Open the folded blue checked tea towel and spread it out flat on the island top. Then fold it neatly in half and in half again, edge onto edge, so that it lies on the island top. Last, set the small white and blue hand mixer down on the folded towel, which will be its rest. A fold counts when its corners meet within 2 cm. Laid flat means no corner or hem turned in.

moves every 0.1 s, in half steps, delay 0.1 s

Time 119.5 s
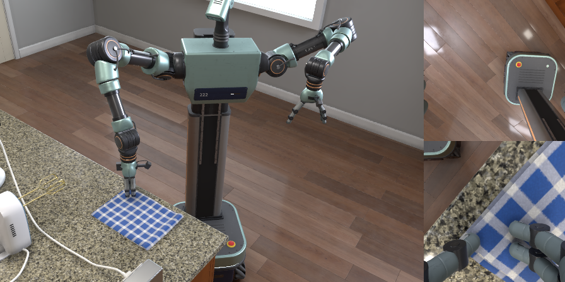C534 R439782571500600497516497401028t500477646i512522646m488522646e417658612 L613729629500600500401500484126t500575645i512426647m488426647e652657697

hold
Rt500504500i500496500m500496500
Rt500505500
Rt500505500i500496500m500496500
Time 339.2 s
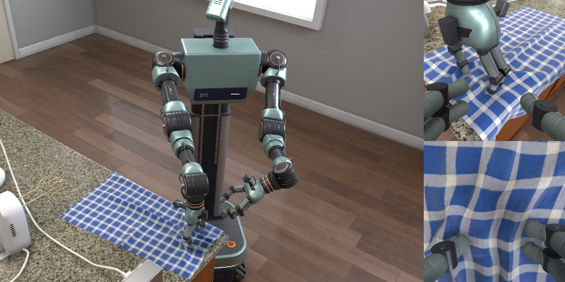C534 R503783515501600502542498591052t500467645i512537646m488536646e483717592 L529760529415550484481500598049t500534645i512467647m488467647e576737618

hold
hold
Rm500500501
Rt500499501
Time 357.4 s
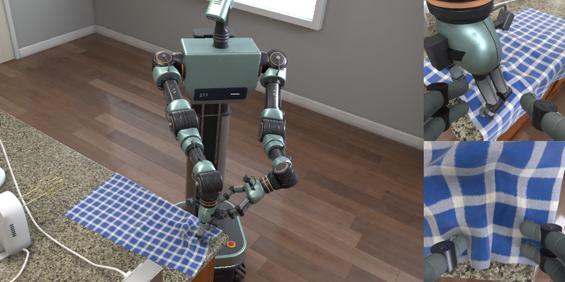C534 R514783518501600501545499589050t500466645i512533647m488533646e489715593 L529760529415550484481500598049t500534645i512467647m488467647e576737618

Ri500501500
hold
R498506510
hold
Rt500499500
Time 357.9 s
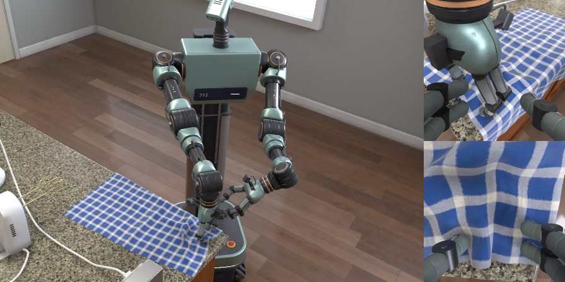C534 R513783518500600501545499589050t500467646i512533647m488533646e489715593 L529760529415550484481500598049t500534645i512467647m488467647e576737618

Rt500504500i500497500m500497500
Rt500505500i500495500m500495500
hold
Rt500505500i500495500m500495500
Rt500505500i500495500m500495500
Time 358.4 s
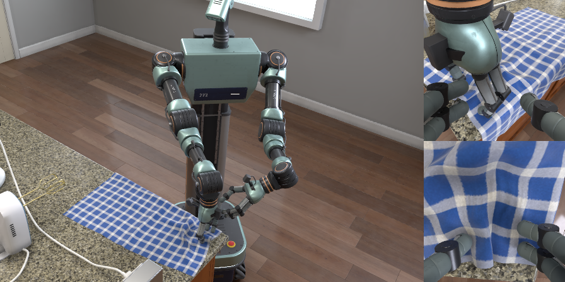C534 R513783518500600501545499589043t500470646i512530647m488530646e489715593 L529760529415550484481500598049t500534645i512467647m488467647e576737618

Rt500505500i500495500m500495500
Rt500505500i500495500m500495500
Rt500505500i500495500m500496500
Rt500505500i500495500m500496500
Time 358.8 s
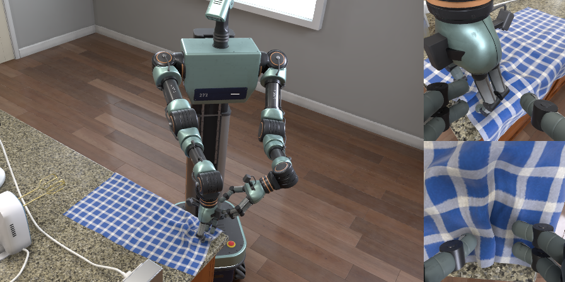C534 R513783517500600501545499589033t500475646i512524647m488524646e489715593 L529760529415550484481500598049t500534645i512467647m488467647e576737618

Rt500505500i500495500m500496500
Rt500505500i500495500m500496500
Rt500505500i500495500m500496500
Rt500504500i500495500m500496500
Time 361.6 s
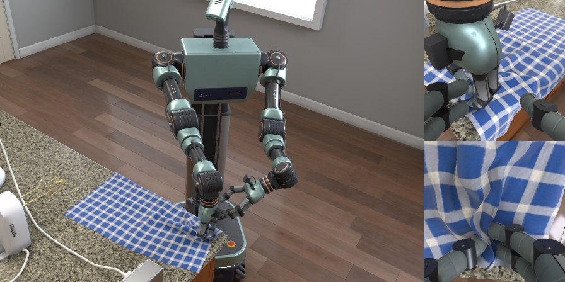C534 R514783518501600501545499589000t500486646i512501647m488505647e489715593 L529760529415550484481500598049t500534645i512467647m488467647e576737618

hold
hold
hold
hold
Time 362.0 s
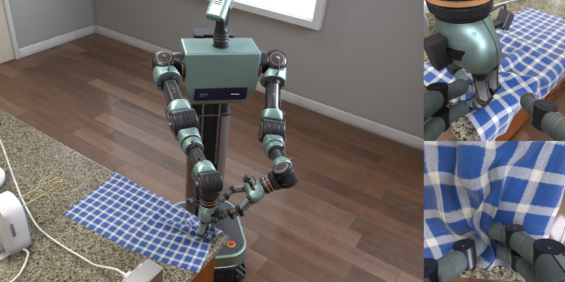C534 R514783518501600501545499589000t500486646i512501647m488505647e489715593 L529760529415550484481500598049t500534645i512467647m488467647e576737618

hold
hold
hold
hold
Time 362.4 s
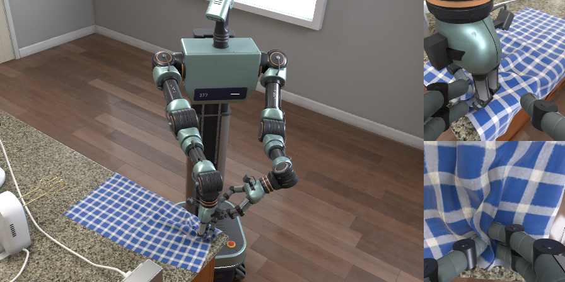C534 R514783518501600501545499589000t500486646i512501647m488505647e489715593 L529760529415550484481500598049t500534645i512467647m488467647e576737618

R497500508 L505496502500500504500
R498496510 L511496499499498507500
R497490508 L514496497498498510500
R499488507t500511495 L513496498498498510500
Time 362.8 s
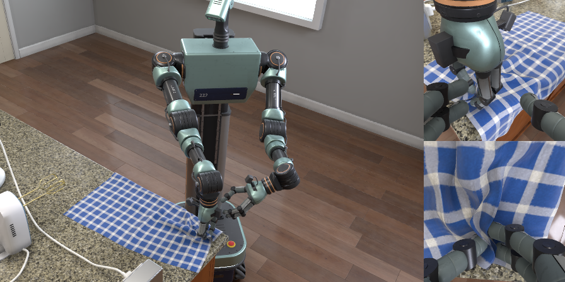C534 R513783518501600502545498589000t500486646i512501647m488506647e489716593 L530759528414547483480500598049t500534645i512467647m488467647e578738618

R499484507 L513494500498498510500
R499484507499500498500 L512494501498498510500
R497480508497496493500 L512496501498498510500
R495476512495492489500 L511496499497498508500
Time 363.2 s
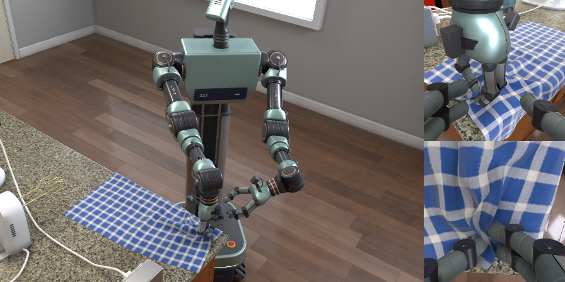C534 R514780518502600501545498589000t500486645i512501646m488506647e489718594 L533759528411540481479500598049t500534645i512467647m488467647e580738619

R494472514493490486500 L507496501
R495470513492490484500
R495468513492490484500
R497466512493490486500
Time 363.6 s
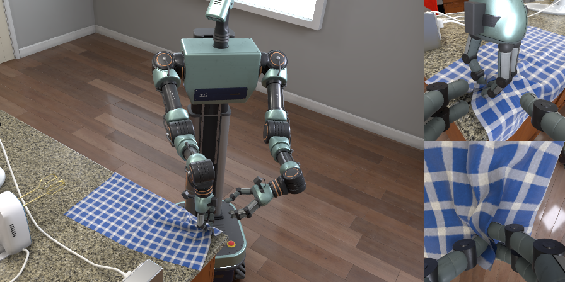C534 R513774520512599496538499592000t500486645i512501646m488505647e486730598 L534758527410538480479500598049t500534645i512467647m488467647e582738619

R500464513493490486500
R500462513493490486500
R500464513493490486500
R503464510494492487500
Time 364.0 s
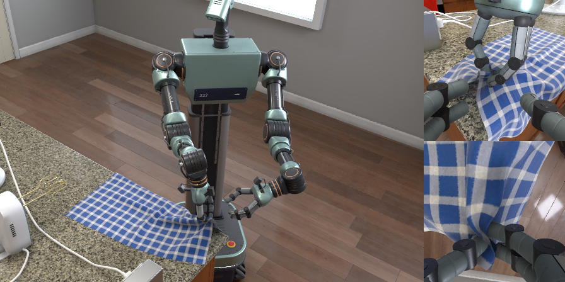C534 R513766522524597492531500595000t500486645i512501646m488505647e483736601 L534758527410538480479500598049t500534645i512467647m488467647e582738619

R503464512497492488500
R503462512495494489500
R503466512495494489500
R503470510496494491500
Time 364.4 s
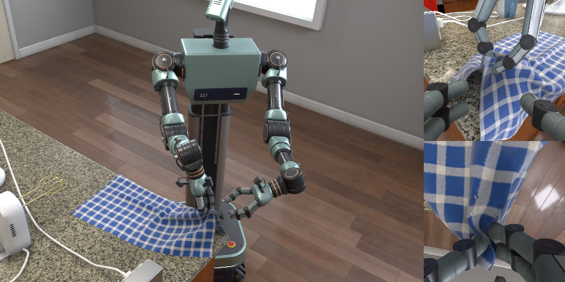C534 R514759524532594490526502597000t500486645i512501646m488505647e481738601 L534758527410538480479500598049t500534645i512467647m488467647e582738619

R501482506497496495500
hold
hold
R501498502
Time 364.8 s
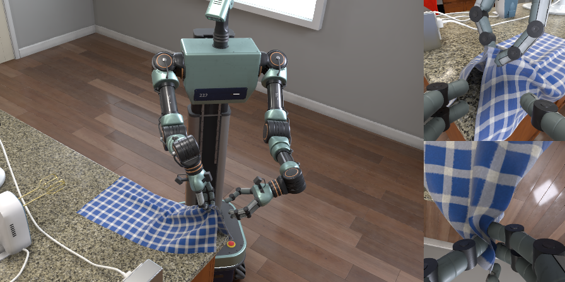C534 R514756525536593489524502597000t500486645i512501646m488505647e480738601 L534758527410538480479500598049t500534645i512467647m488467647e582738619

hold
hold
hold
hold
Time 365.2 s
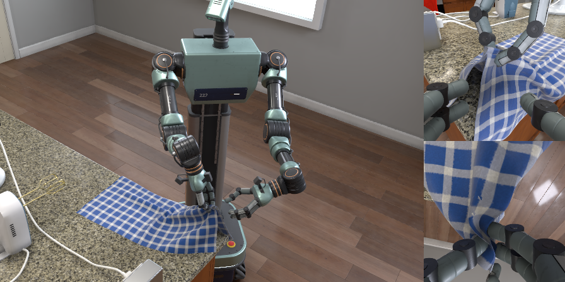C534 R514756525536593489524502597000t500486645i512501646m488505647e480738601 L534758527410538480479500598049t500534645i512467647m488467647e582738619

hold
hold
L499498503t500501500m500499500
L491500500500498500500t500506500i500494500m500494500
L482500495500494500500
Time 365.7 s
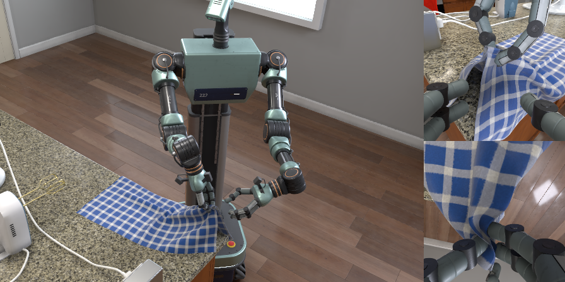C534 R514756525536593489524502597000t500486645i512501646m488505647e480738601 L534758527410538480478500598050t500534645i512467647m488467647e582738619

L479502493501492497500
L476502492501494497500
L476502492501494497500
L481500494499494498500
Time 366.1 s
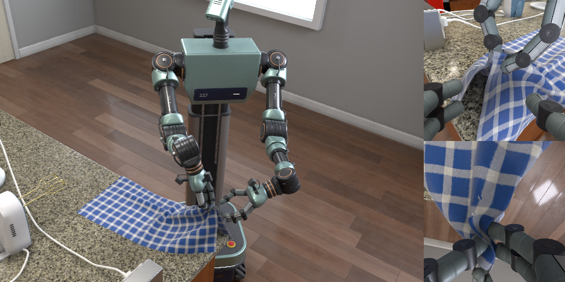C534 R514756525536593489524502597000t500486645i512501646m488505647e480738601 L529759525411539476474500597061t500540645i512462647m488462647e579738619

L489500496499496498500
hold
hold
hold
L491504500
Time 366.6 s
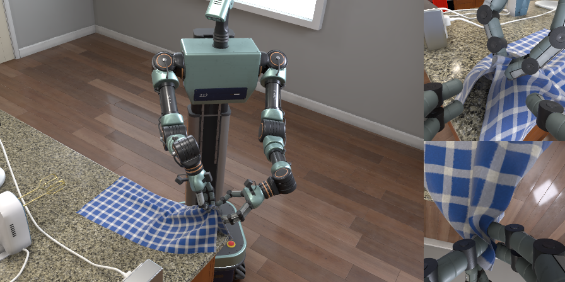C534 R514756525536593489524502597000t500486645i512501646m488505647e480738601 L527760523412540474472500596061t500540645i512461647m488462647e577738619

L479510494499502503500
L472510493499504503500
L474510497499504503500
L474512502
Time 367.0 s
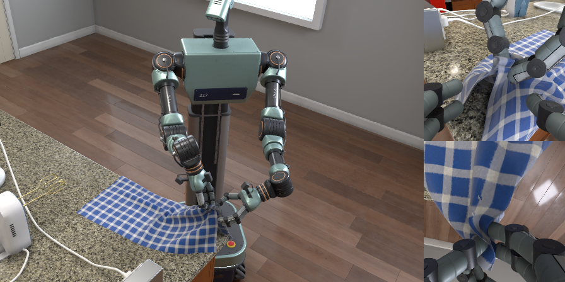C534 R514756525536593489524502597000t500486645i512501646m488505647e480738601 L523762522411539475473500596061t500540645i512461647m488462647e576734616

L476510505499502503500
L486502507
L496498506
hold
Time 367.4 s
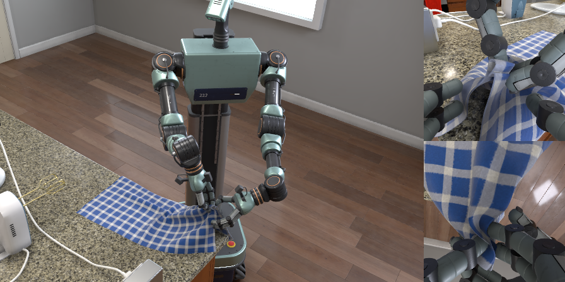C534 R514756525536593489524502597000t500486645i512501646m488505647e480738601 L518764521410537477475500597061t500540645i512461647m488462647e575730614

hold
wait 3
L502496508
hold
L501498506
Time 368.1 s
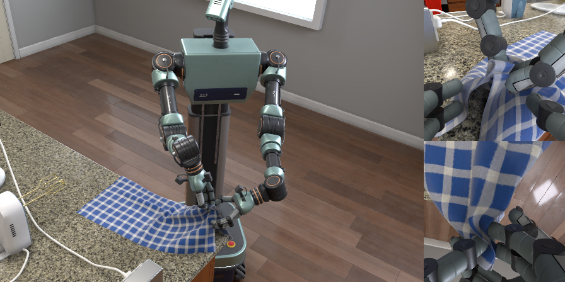C534 R514756525536593489524502597000t500486645i512501646m488505647e480738601 L519764522410537477475500597061t500540645i512461647m488462647e574731615

hold
L500496504
hold
Lt500495500i500505500m500505500
hold
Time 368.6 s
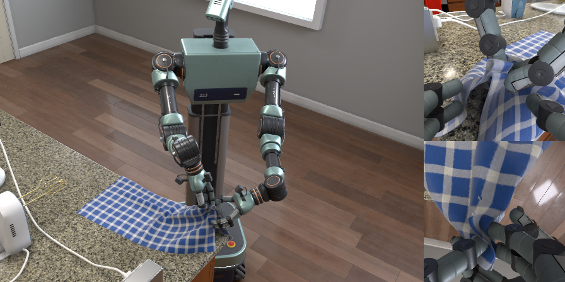C534 R514756525536593489524502597000t500486645i512501646m488505647e480738601 L519764522410537477475500597061t500540645i512461647m488462647e574731615

Lt500495500i500505500m500505500
Lt500495500i500506500m500505500
Lt500495500i500506500m500505500
Lt500495500i500506500m500505500
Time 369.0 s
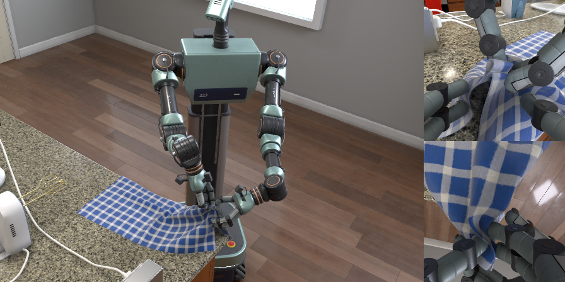C534 R514756525536593489524502597000t500486645i512501646m488505647e480738601 L519764522410537477475500597048t500533645i512468647m488468647e574731615

Lt500495500i500506500m500505500
Lt500495500i500506500m500506500
Lt500495500i500506500m500505500
Lt500495500i500506500m500505500
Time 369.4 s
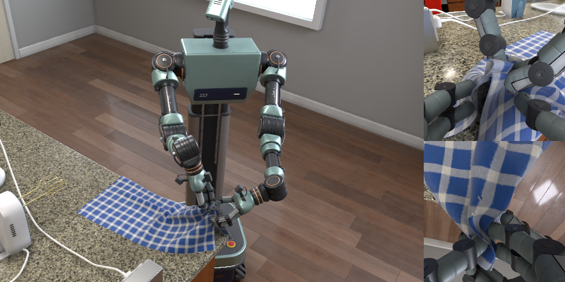C534 R514756525536593489524502597000t500486645i512501646m488505647e480738601 L519764522410537477475500597035t500527645i512475647m488474647e574731615

Lt500495500i500506500m500506500
Lt500495500i500506500m500506500
Lt500495500i500506499m500506500
Lt500495500i500506499m500506500
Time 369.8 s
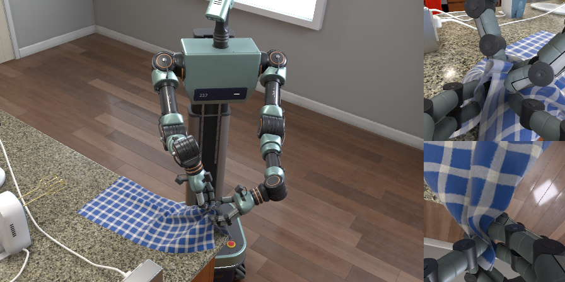C534 R514756525536593489524502597000t500486645i512501646m488505647e480738601 L519764522410537477475500597023t500521645i512482647m488480647e574731615

Lt500495500i500506500m500506500
Lt500495500i500505500m500506500
Lt500495500i500505500m500506500
Lt500495500i500506500m500506500
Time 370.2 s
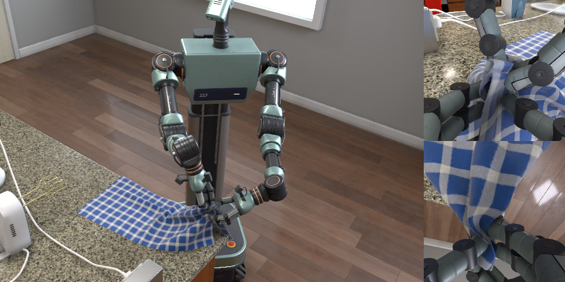C534 R514756525536593489524502597000t500486645i512501646m488505647e480738601 L519764522410537477475500597010t500515645i512488647m488487647e574731615

Lt500495500i500506500m500506500
Lt500495500i500506499m500506499
Lt500495500i500507499m500506499
Lt500494500i500507499m500506500
